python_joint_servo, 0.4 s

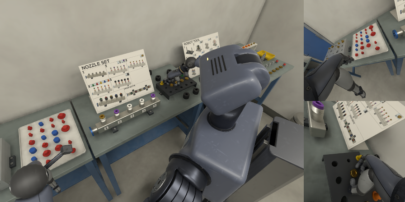R joints 81 98 -95 108 94 -40 -13, 437 -468 38, 0 0 -100, 94 33 0, 22, tips 16 21 106, 17 73 108, 6 44 74, -10 41 66, -21 39 59. L joints 23 64 4 121 63 -94 26, 471 389 168, 0 0 -100, -100 0 0, 96, tips 15 12 123, 21 -106 124, 4 -106 125, -13 -107 122, -28 -104 102. Torso joints 645. Base. Camera 56 359 761, 39 -60 -70, -83 -56 1
right.servo_j([1.421, 1.706, -1.665, 1.893, 1.648, -0.701, -0.220])
right.gripper.move(0.022)
right.move_thumb(0.016, 0.021, 0.106)
right.move_index(0.017, 0.073, 0.108)
right.move_middle(0.006, 0.044, 0.074)
right.move_ring(-0.010, 0.041, 0.066)
right.move_little(-0.021, 0.039, 0.059)
left.servo_j([0.397, 1.120, 0.077, 2.110, 1.099, -1.635, 0.450])
left.gripper.move(0.096)
left.move_thumb(0.015, 0.012, 0.123)
left.move_index(0.021, -0.106, 0.124)
left.move_middle(0.004, -0.106, 0.125)
left.move_ring(-0.013, -0.107, 0.122)
left.move_little(-0.028, -0.104, 0.102)
torso.move(0.645)
base.move(0.000, 0.000, 0.000)

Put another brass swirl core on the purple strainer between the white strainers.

right.servo_j([1.414, 1.703, -1.670, 1.890, 1.645, -0.691, -0.220])
right.gripper.move(0.021)
right.move_thumb(0.017, 0.023, 0.106)
right.move_index(0.017, 0.070, 0.108)
left.servo_j([0.400, 1.121, 0.074, 2.110, 1.099, -1.635, 0.451])
